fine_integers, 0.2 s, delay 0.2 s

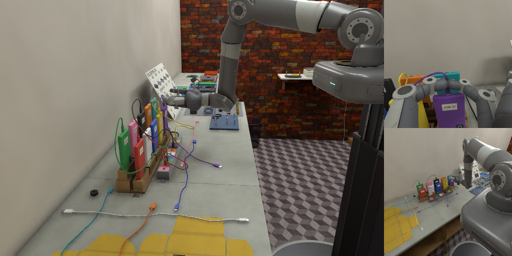R 701 -364 996, 99 -14 0, -14 -98 -15, 0, tips 0 -13 158, 30 126 156, 0 7 161, -30 106 172. Base. Camera 583 951 1338, 0 -94 -34, -100 1 -1
70143,-36365,99601,-21900,3226,-22133,0,0,-1263,15780,3034,12595,15560,0,727,16061,-3034,10577,17164,0,0,0

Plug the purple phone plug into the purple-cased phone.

70263,-36455,99136,-21874,3193,-22164,0,0,-731,15500,3034,12660,15580,0,-361,15349,-3034,11056,16878,3,0,3
